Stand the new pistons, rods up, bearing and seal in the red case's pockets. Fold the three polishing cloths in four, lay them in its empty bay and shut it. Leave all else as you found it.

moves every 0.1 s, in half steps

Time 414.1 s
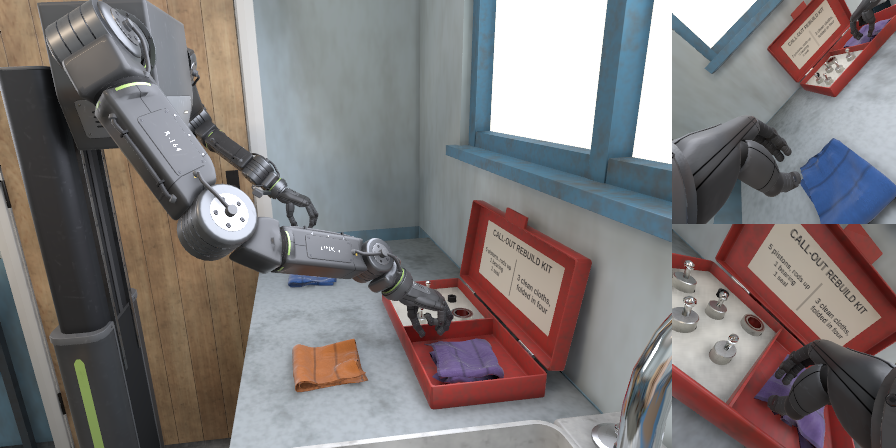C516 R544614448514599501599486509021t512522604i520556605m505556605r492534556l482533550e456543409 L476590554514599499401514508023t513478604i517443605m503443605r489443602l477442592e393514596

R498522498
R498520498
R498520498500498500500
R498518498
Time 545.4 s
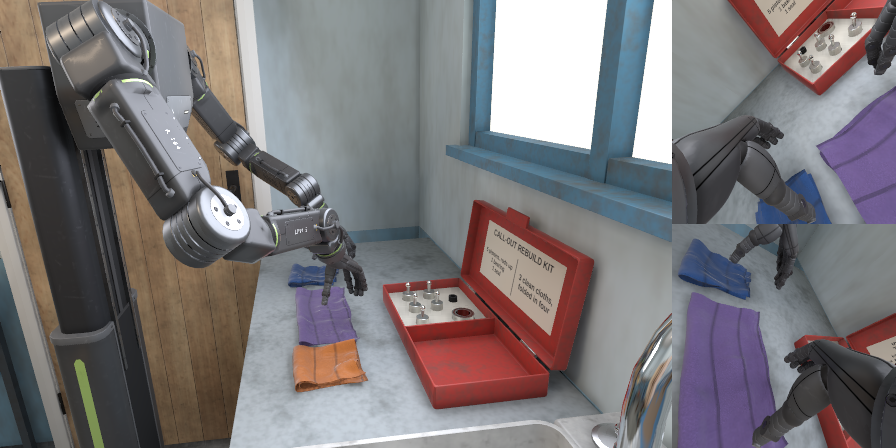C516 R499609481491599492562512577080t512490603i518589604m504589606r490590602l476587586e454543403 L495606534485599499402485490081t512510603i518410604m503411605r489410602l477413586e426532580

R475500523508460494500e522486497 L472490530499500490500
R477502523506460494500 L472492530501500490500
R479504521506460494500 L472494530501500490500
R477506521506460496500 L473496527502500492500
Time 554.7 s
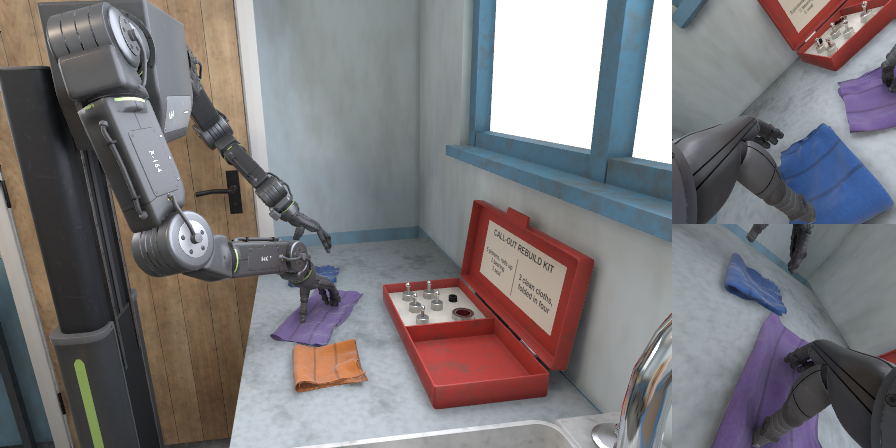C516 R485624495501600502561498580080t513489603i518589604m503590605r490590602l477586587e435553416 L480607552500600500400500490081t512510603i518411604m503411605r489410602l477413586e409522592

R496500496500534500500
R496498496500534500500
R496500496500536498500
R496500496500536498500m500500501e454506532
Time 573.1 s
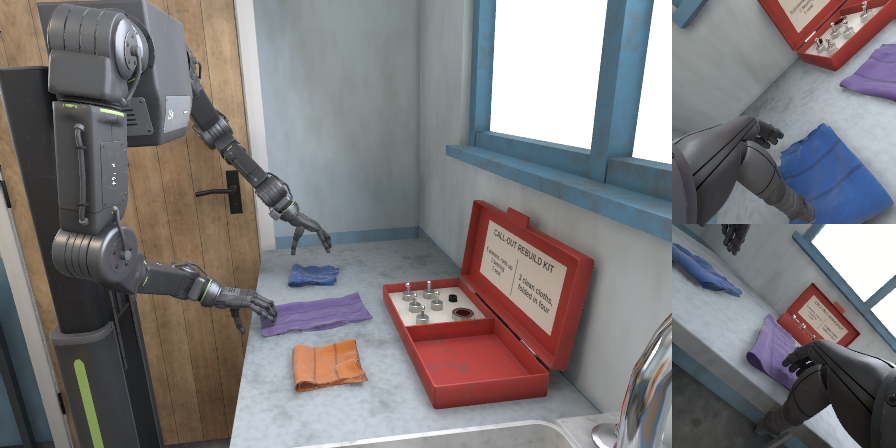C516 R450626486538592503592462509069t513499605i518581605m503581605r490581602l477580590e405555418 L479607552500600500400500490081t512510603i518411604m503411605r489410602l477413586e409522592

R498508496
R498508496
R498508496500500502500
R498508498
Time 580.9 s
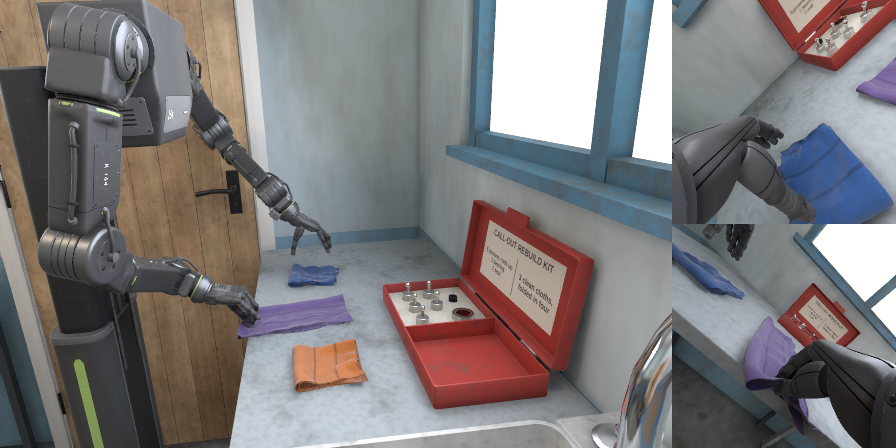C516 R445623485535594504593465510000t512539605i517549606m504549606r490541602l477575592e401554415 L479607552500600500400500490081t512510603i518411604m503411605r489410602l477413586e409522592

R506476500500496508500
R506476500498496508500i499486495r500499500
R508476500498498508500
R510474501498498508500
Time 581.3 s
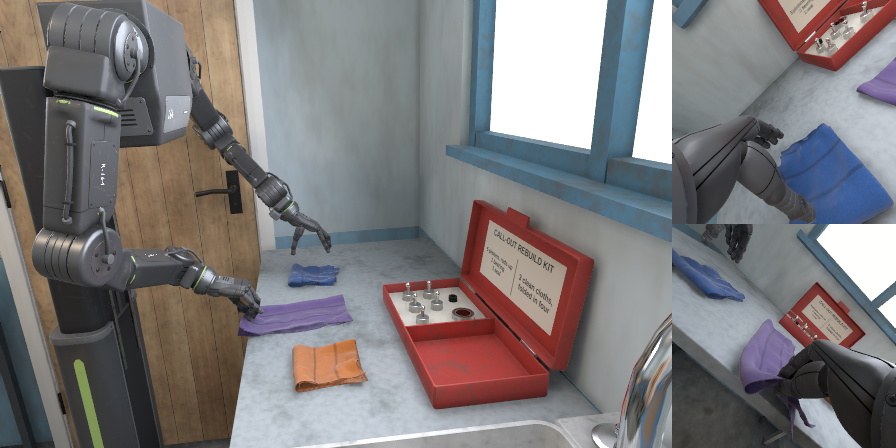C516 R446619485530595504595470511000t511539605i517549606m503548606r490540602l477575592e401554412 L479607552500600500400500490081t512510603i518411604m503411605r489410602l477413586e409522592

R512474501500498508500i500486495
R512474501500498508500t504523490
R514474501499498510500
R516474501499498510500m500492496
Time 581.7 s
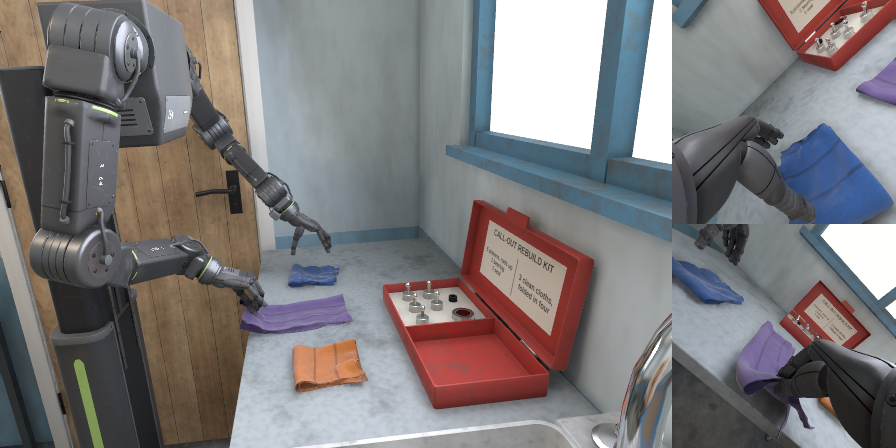C516 R449615486524597504596475513000t512539605i518548606m503548606r490540602l477575592e401553410 L479607552500600500400500490081t512510603i518411604m503411605r489410602l477413586e409522592

R518476501499498512500i499486494
R520478503499498512500
R520478503497496514500
R520478503497496514500
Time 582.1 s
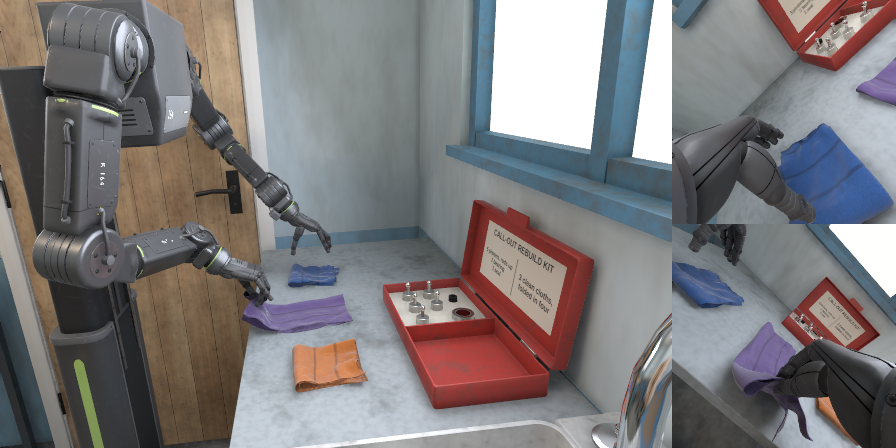C516 R451612486518598503597482514000t512539605i518549606m502548606r490540602l477575592e403553410 L479607552500600500400500490081t512510603i518411604m503411605r489410602l477413586e409522592

R520480503499496512500e522504499
R518482503499496512500
R512488501
R506492498
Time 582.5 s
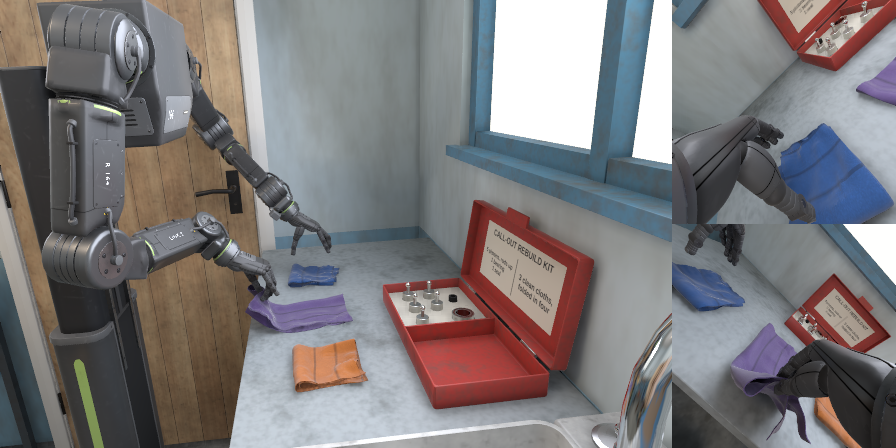C516 R455608487511599502598489517000t512539605i518549606m502548606r490540602l477575592e406554410 L480607552500600500400500490081t512510603i518411604m503411605r489410602l477413586e409522592

hold
hold
hold
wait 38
R506496502500500504500
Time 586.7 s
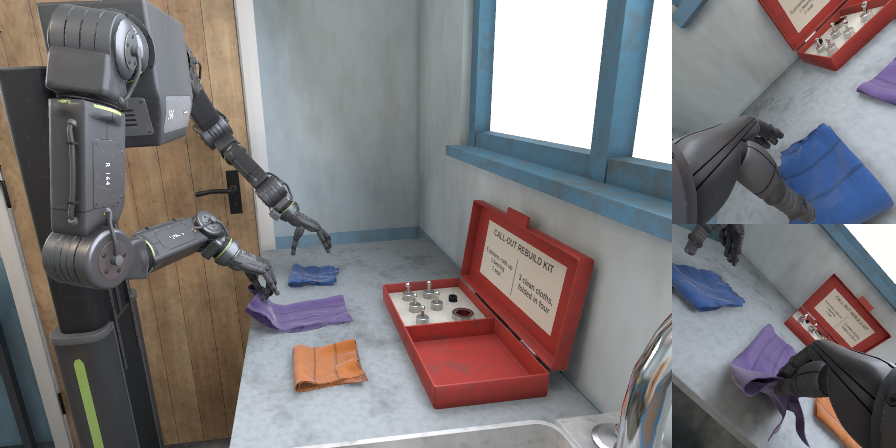C516 R455608487510599502598490517000t512539605i518549606m502548606r490540602l477575592e406554410 L479607552500600500400500490081t512510603i518411604m503411605r489410602l477413586e409522592

R512490503498498508500
R518486505499498510500
R522484505499498512500e507502516
R526486507497498514500e503502522
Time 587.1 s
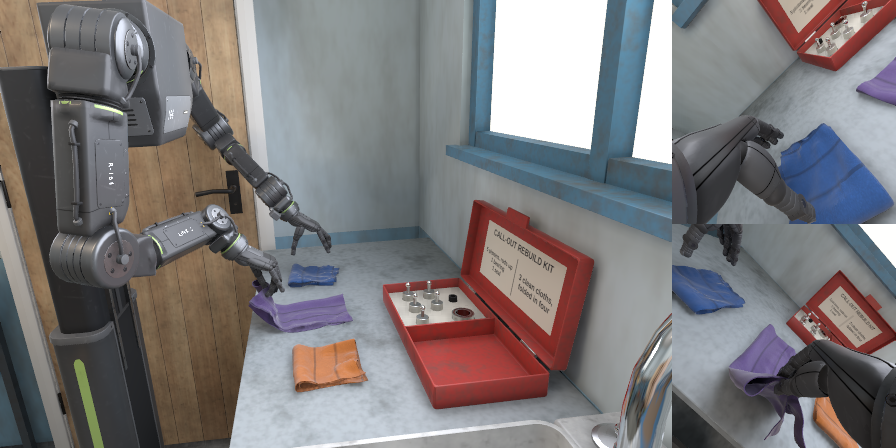C516 R458606488504600501598496518000t512539605i518549606m502548606r490540602l477575592e408554411 L480607552500600500400500490081t512510603i518411604m503411605r489410602l477413586e409522592

R526486507497498516500e505504526
R528488507497498516500e515506525
R530490506497498518500
R532492506497498518500
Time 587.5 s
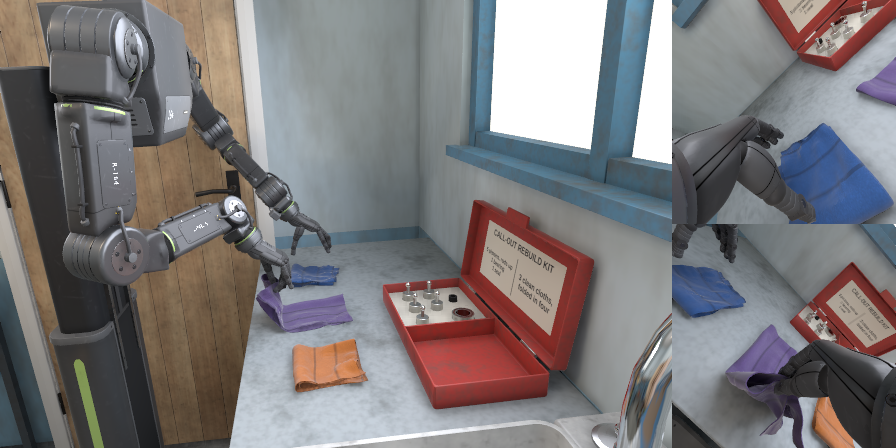C516 R463604490494600499598506519000t512539605i518549606m502548606r490540602l477575592e410555415 L479607552500600500400500490081t512510603i518411604m503411605r489410602l477413586e409522592

R534492506497496518500
R534494506495496518500
R534496506495496518500
R532498506495496518500
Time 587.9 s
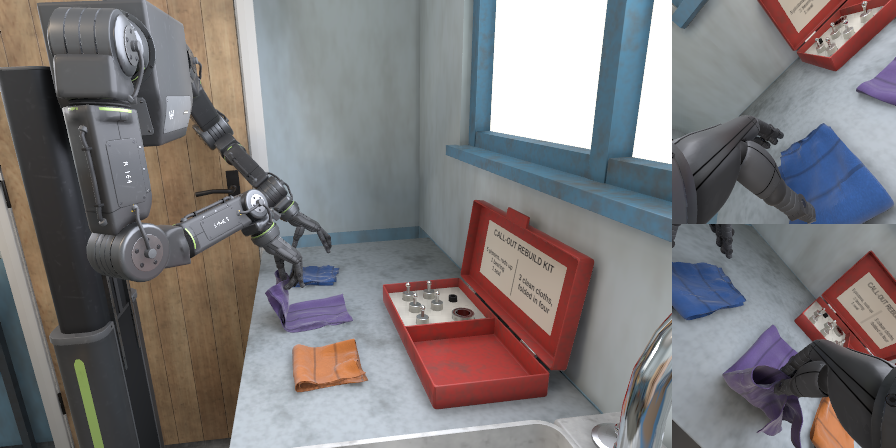C516 R468604491483598496596518521000t512539605i518549606m502548606r490540602l477575592e417556420 L480607552500600500400500490081t512510603i518411604m503411605r489410602l477413586e409522592

R532500506497498518500
R534500506497498518500e526498537
R534504506497498518500e511498550
R532506508497496516500e493496566
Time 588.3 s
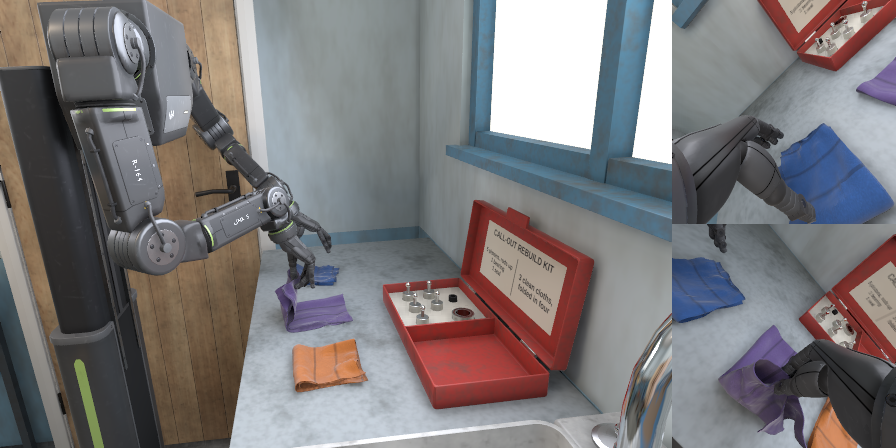C516 R474604492472596494593529522000t512539605i518549606m502548606r490540602l477575592e421556425 L480607552500600500400500490081t512510603i518411604m503411605r489410602l477413586e409522592

R528508507497496516500e482494575
R522508505497498512500e484492569
R516506503497498510500e489492557
R510504501e496494534
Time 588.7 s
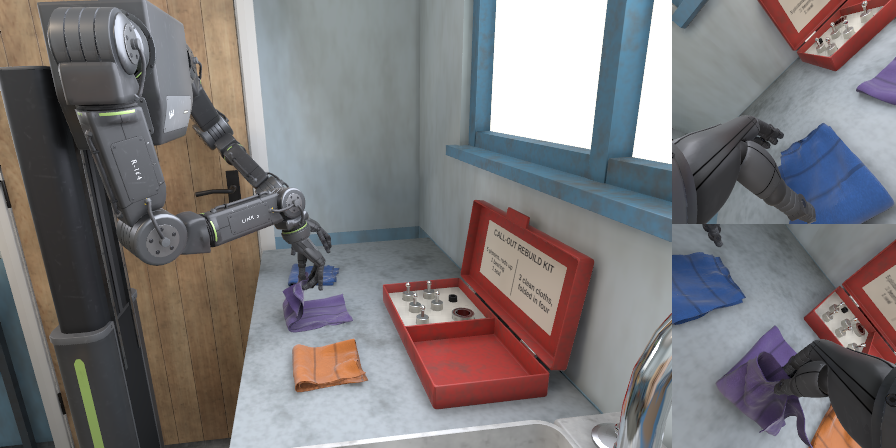C516 R478606493464593492590536523000t512539605i518549606m502548606r490540602l477575592e419555437 L479607552500600500400500490081t512510603i518411604m503411605r489410602l477413586e409522592

Re499498518
hold
hold
hold
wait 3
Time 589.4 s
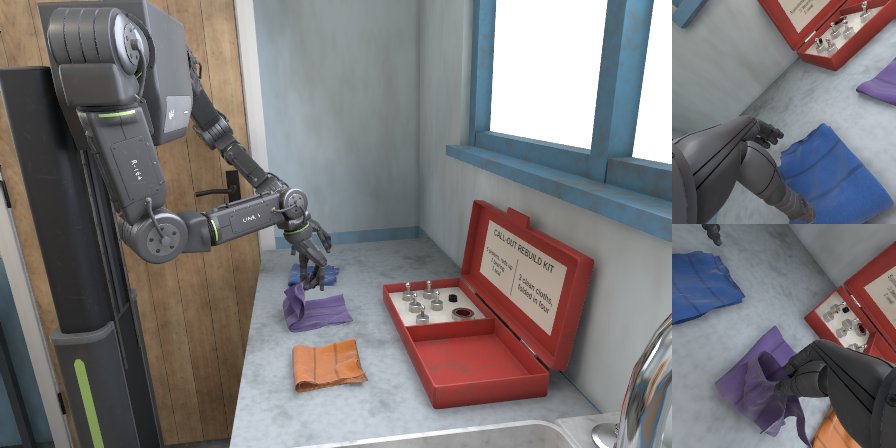C516 R479606493464593491590537523000t512539605i518549606m502548606r490540602l477575592e419554439 L480607552500600500400500490081t512510603i518411604m503411605r489410602l477413586e409522592

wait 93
R504502500500500502500
R512506501500498504500e526498499
R520510503498498504500e540498498
R524512503498498504500e546496496
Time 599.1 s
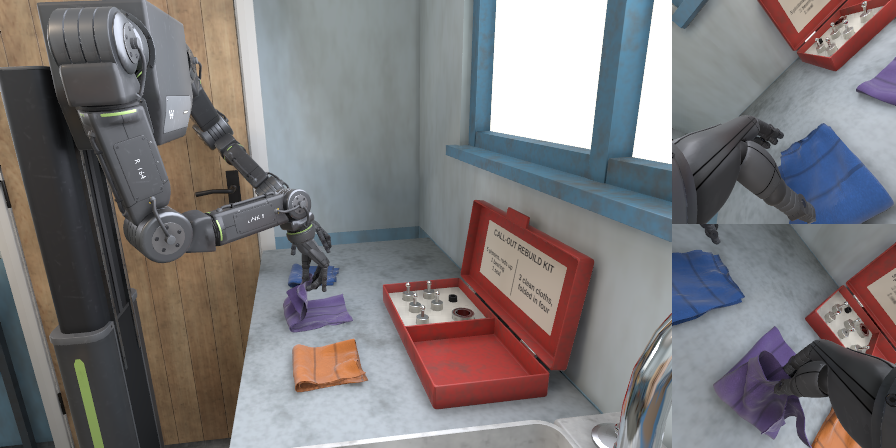C516 R480607494463592491589538523000t512539605i518549606m502548606r490540602l477575592e422554439 L479607552500600500400500490081t512510603i518411604m503411605r489410602l477413586e409522592

R524514503498498504500e544496500
R522512505500498504500e542494500
R522512505500496504500e542494502
R522512505500496504500e542492502
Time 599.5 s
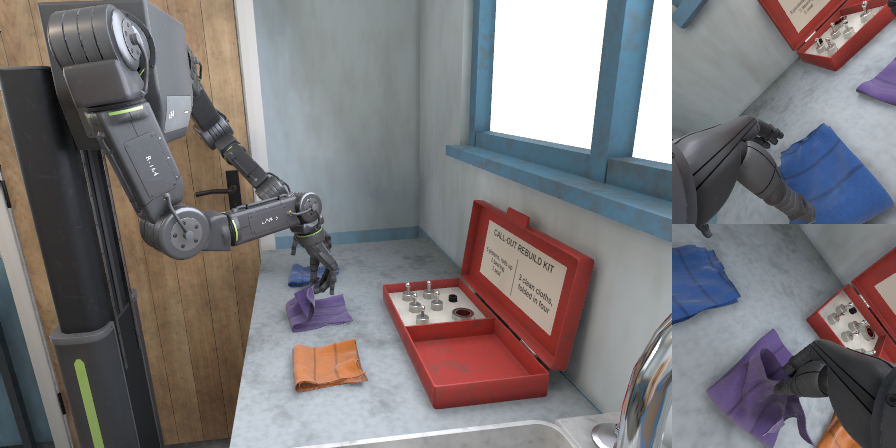C516 R484609495460591489588541524000t512539605i518549606m502548606r490540602l477575592e429553438 L480607552500600500400500490081t512510603i518411604m503411605r489410602l477413586e409522592

R522514503498498504500e542490504
R522514503498498504500e542488504
R520514503498498506500e540488506
R520514501498496506500e540488506
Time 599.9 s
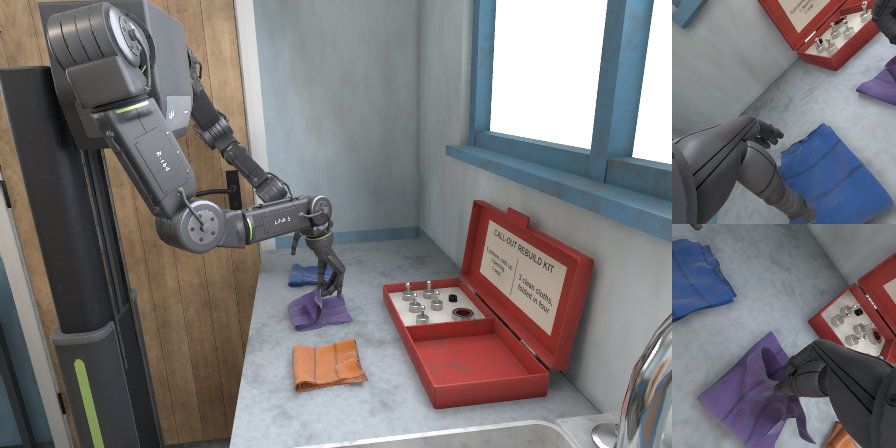C516 R488612495458590488587543525000t512539605i518549606m502548606r490540602l477575592e436552439 L480607552500600500400500490081t512510603i518411604m503411605r489410602l477413586e409522592

R518516501498496508500e540486508
R516516503498496508500e541484510
R514516503498496508500e539482512
R514514503498496508500e539482514
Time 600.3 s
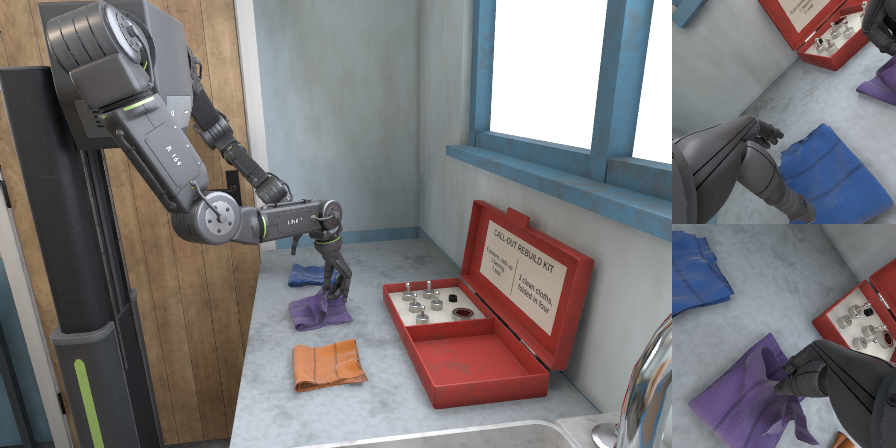C516 R491615496454587485583548527000t512540605i518549606m502548606r490540602l477575592e443549440 L480607552500600500400500490081t512510603i518411604m503411605r489410602l477413586e409522592

R514516501498496508500e539480516
R514516501498496508500e539478518
R514516501496498508500e537476520
R512514501496498506500e533478520
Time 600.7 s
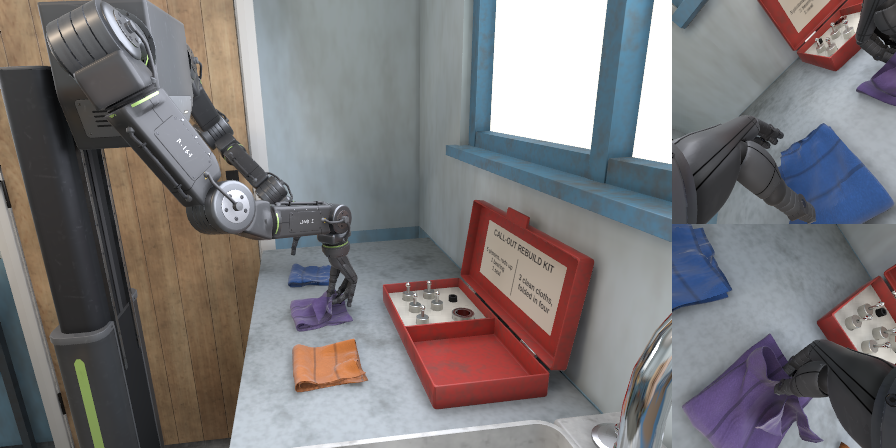C516 R494618497450585483580553528000t512540605i518549606m502548606r490540602l477575592e450545443 L480607552500600500400500490081t512510603i518411604m503411605r489410602l477413586e409522592

R508508500498498504500e523484513
hold
hold
hold
hold
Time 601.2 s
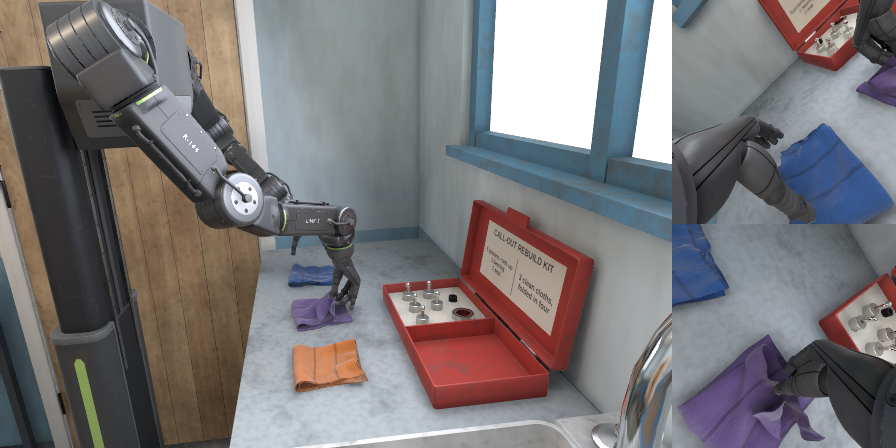C516 R495619497448584482579555528000t512540605i518549606m502548606r490540602l477575592e452544444 L479607552500600500400500490081t512510603i518411604m503411605r489410602l477413586e409522592

hold
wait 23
R500500500500498500500
R502502500500494500500
R504504500500492498500e516490503
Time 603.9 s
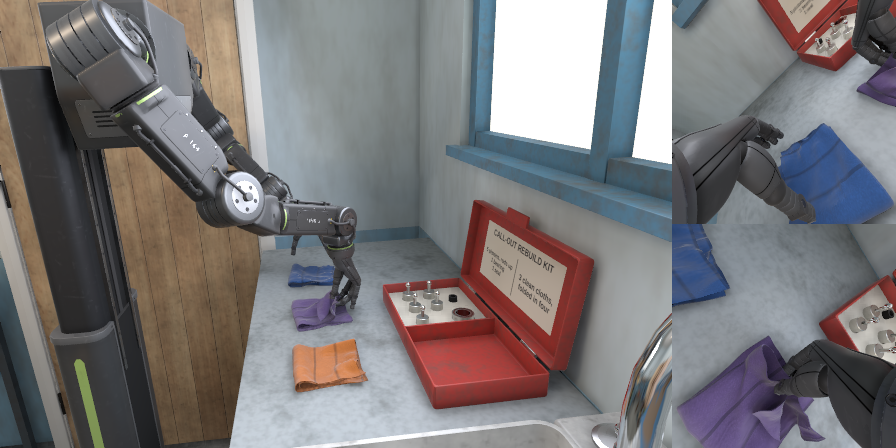C516 R495619497449584481578555529000t512540605i518549606m502548606r490540602l477575592e453543445 L480607552500600500400500490081t512510603i518411604m503411605r489410602l477413586e409522592

R504504500500492498500e518490499
R504504498502492500500t503512495i500491497m501496498r500504500l500498501e518490499
R502502498502494500500t501494499i500501499m501505499r499510501l500493501e514490501
R502500498t501482500i500509499m501510499r499516500l501487500e512492501
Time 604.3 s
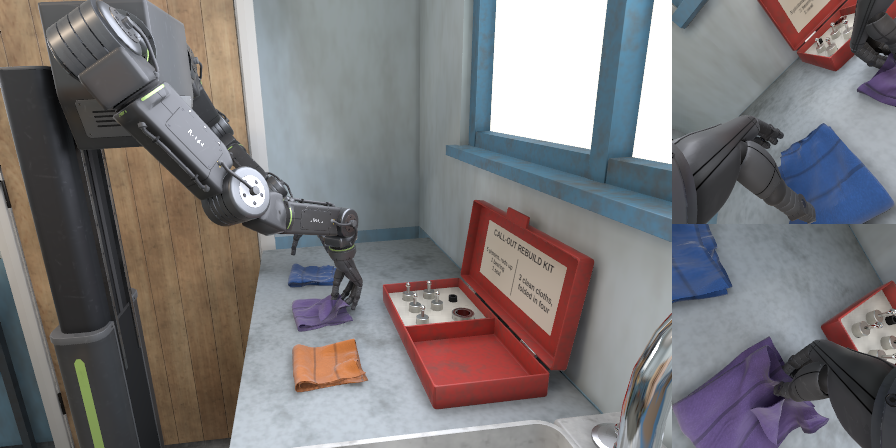C516 R496620497450584479577554533001t512537604i518550606m503550605r489547603l476569593e455542445 L480607552500600500400500490081t512510603i518411604m503411605r489410602l477413586e409522592

Rt501480500i499510500m500511500r500511500l501492499e512492501
R502498500i500508500m500507500l500496499
Rt500494500m500502500r500505500
R502498498r500504500l500498500e512494499
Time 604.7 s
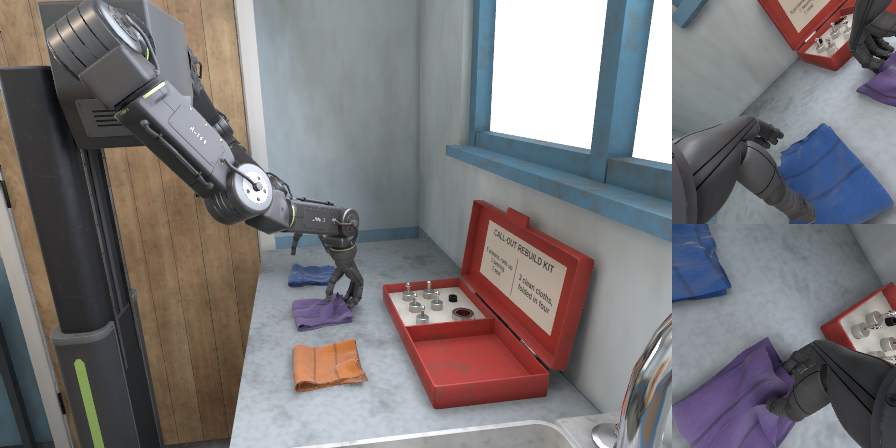C516 R497620497450584479577554533027t512519605i518559605m503559605r489557603l477562592e457541445 L480607552500600500400500490081t512510603i518411604m503411605r489410602l477413586e409522592

R502496498e514492497
R502496498e516492499
R502496500e514492501
R502498500e512492503
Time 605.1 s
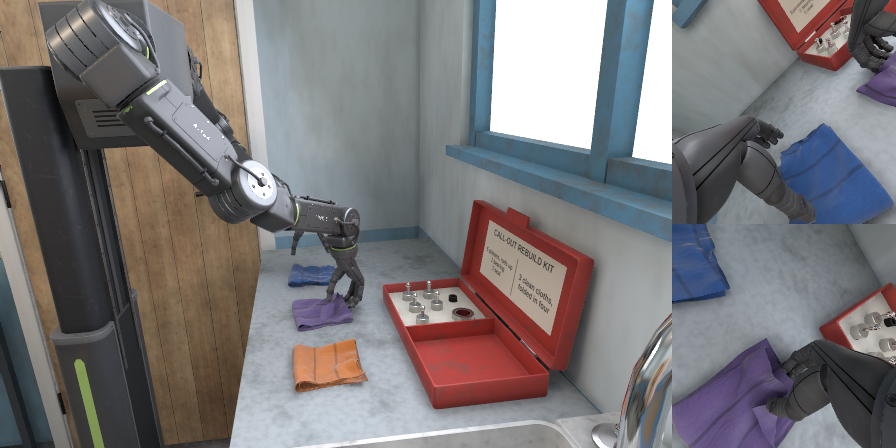C516 R497620498450584479577554533026t512519605i518559605m503559605r489559603l477561592e459540444 L480607552500600500400500490081t512510603i518411604m503411605r489410602l477413586e409522592

R504498498e512492503
hold
R500498498
hold
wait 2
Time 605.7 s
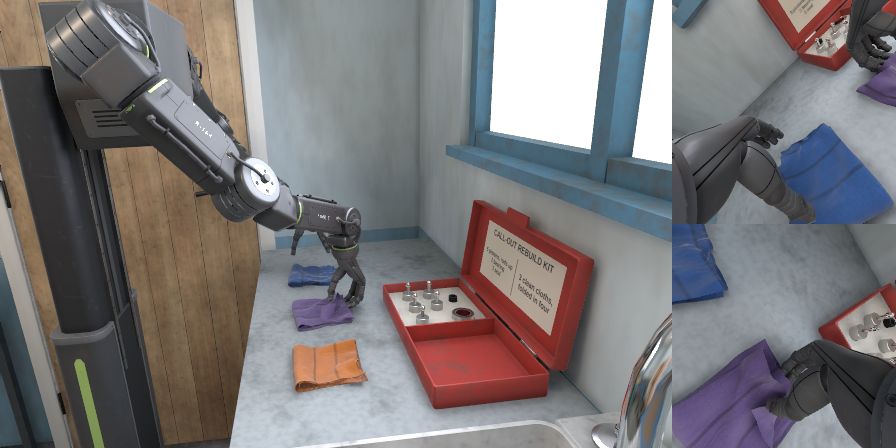C516 R498620498450584479577554533026t512519605i518559605m503559605r489559603l477561592e460539444 L480607552500600500400500490081t512510603i518411604m503411605r489410602l477413586e409522592

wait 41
R504496498
R508492500500500498500
R510490501502502496500e512492499
R512490501e516490497
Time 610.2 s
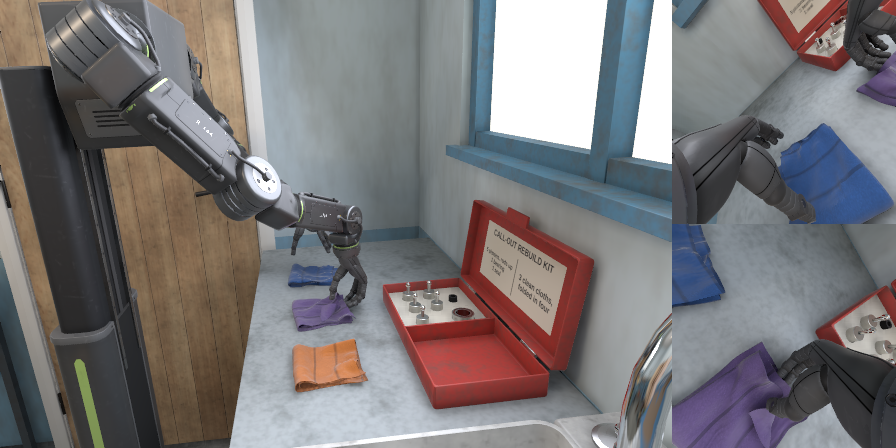C516 R499619498451585479578553533026t513519605i518559605m503559605r489559603l477561592e461538444 L480607552500600500400500490081t512510603i518411604m503411605r489410602l477413586e409522592

R512490499502502496500e516490497
R512492499502502496500t500498500i500502500m500503500r500503500l500503500e514490497
R512490499502504494500t500492500i500508500m500508500r500509500l500508500e512492495
R510488499502504492500t500487500i500513500m500513500r500514500l500513500e511494489
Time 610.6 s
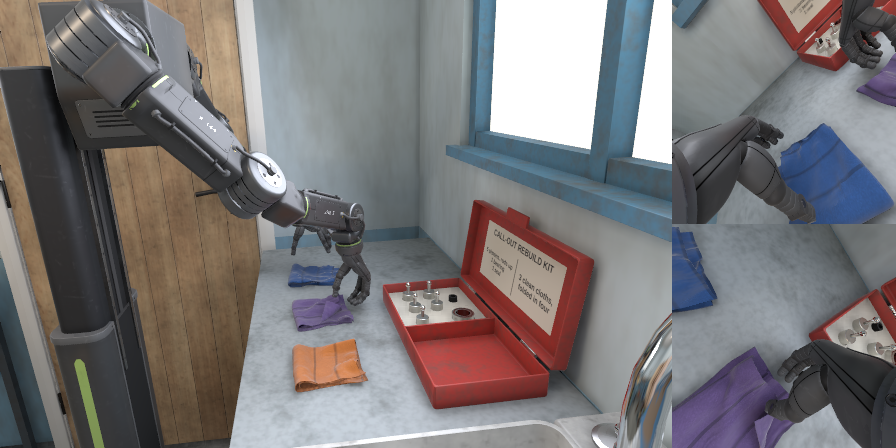C516 R502618498453586480579551533032t512517605i518562605m503562605r489563603l477564592e463537443 L480607552500600500400500490081t512510603i518411604m503411605r489410602l477413586e409522592

R504482500505508486500t500486500i500514500m500514500r500512500l500513499e508502470
R500478500509512478500m500509500r500509499e501512452
R494476498510516469500e493520442
R490474499510518465500
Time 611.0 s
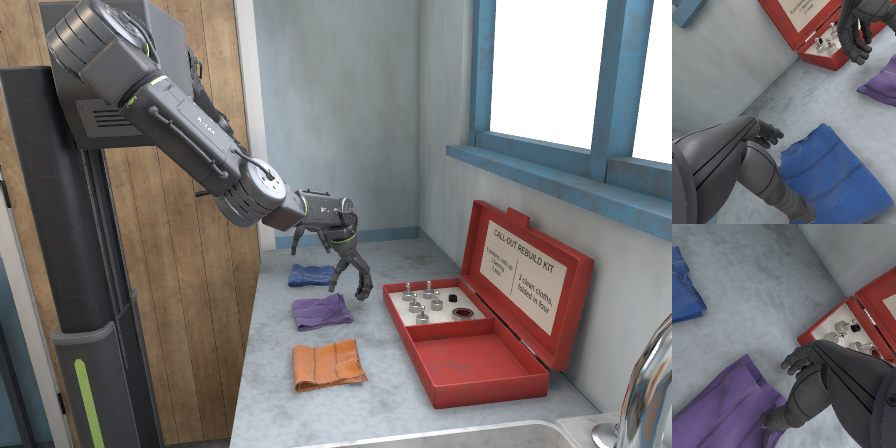C516 R503614499464593487588538528059t512503605i518576605m503575605r489576602l477577591e464538436 L480607552500600500400500490081t512510603i518411604m503411605r489410602l477413586e409522592

R486476499512518465500
R486478499512518465500
R484486499510520465500
R484492499506520466500
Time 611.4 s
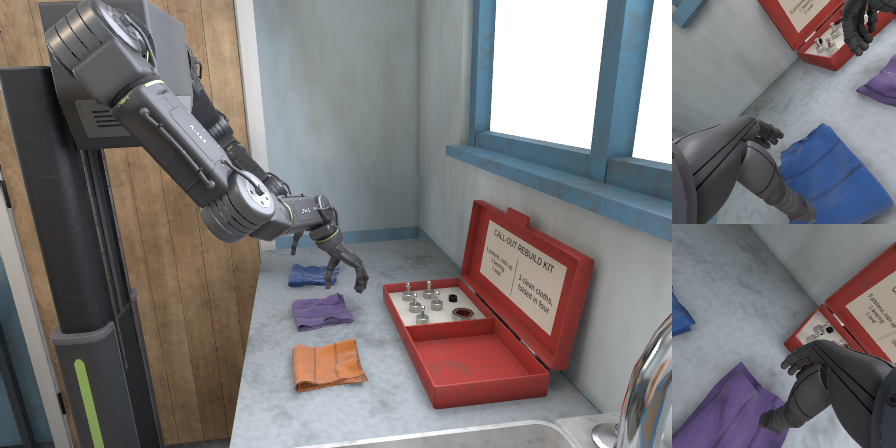C516 R501611499483599496597517519060t512503605i518576605m503575605r489577602l477577591e460542428 L479607552500600500400500490081t512510603i518411604m503411605r489410602l477413586e409522592

R482498497504522466500
R482500499502522464500
R480504497502522464500
R480506499502522464500
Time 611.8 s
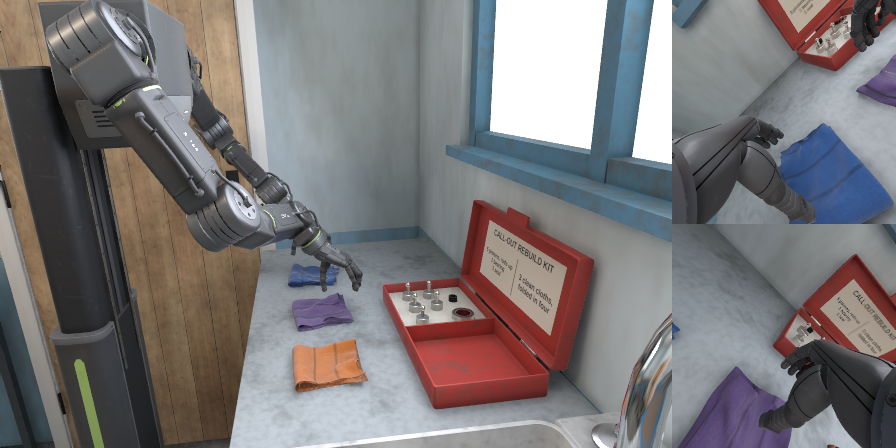C516 R499612499504600498600496506060t512503605i518576605m503575605r489577602l477577591e454546428 L480607552500600500400500490081t512510603i518411604m503411605r489410602l477413586e409522592

R480508497502522466500
R482510499504522468500
R484510499503516474500
R488510497501512482500
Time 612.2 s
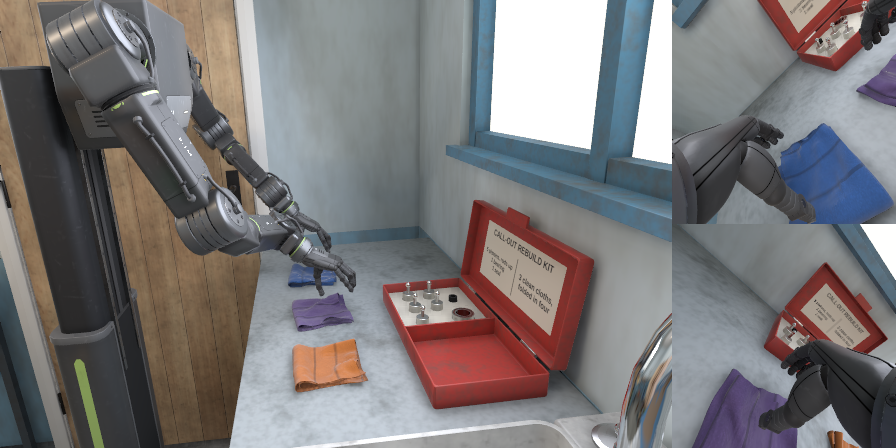C516 R497613499520598498598480495060t512503605i518576605m503575605r489577602l477577591e448549431 L479607552500600500400500490081t512510603i518411604m503411605r489410602l477413586e409522592

R492512496501506490500
R496514496
R498516498
R500516498
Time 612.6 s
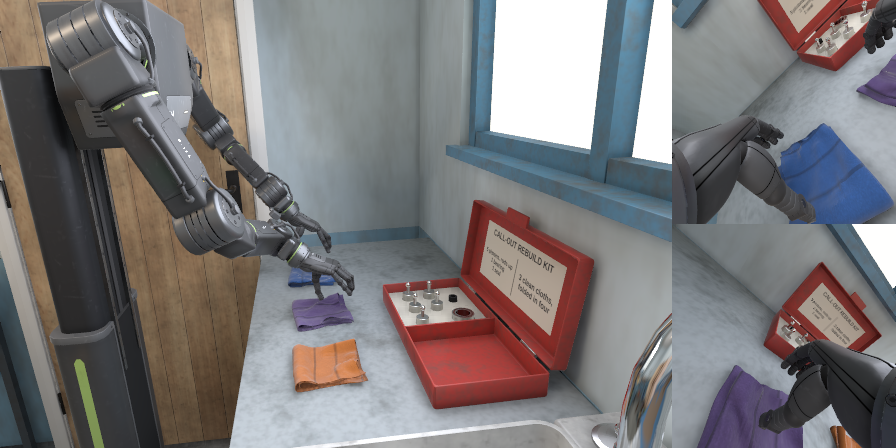C516 R496616499524597498597476493060t512503605i518576605m503575605r489577602l477577591e446549433 L480607552500600500400500490081t512510603i518411604m503411605r489410602l477413586e409522592

R500516498
R500514498
hold
hold
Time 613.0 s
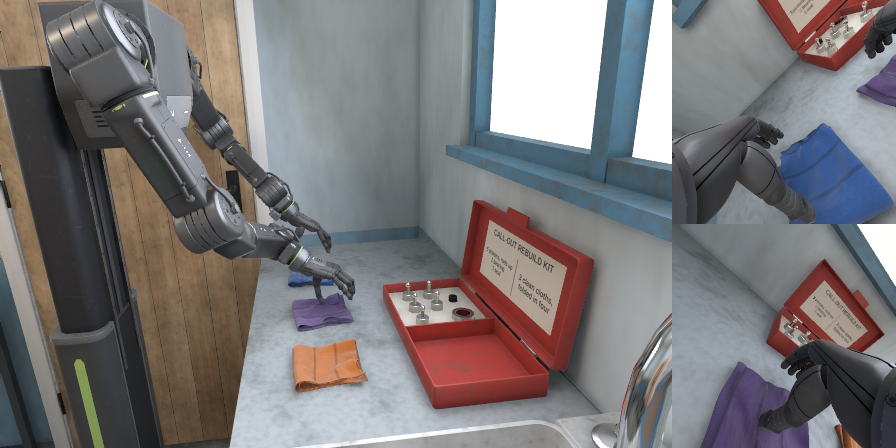C516 R497618499524597498597476493060t512503605i518576605m503575605r489577602l477577591e445549434 L480607552500600500400500490081t512510603i518411604m503411605r489410602l477413586e409522592

R498500496
hold
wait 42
R498490496500498502500
R500482492500494504500
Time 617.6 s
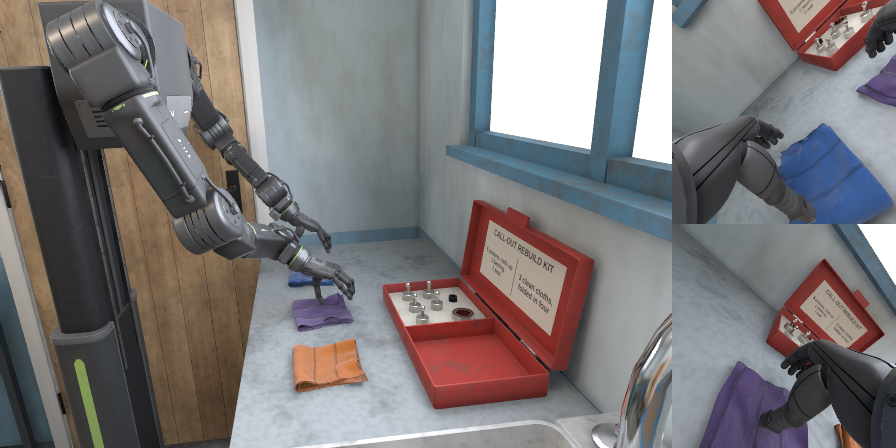C516 R497618499524597498597476493060t512503605i518576605m503575605r489577602l477577591e445549434 L480607552500600500400500490081t512510603i518411604m503411605r489410602l477413586e409522592

R499474488498490506500
R499470484500488506500t500497500i500503500m500504500r500503500l500503499
R499470482500486508500t500495500i500505500m500505500r500505500l500504498
R499472478500484508500
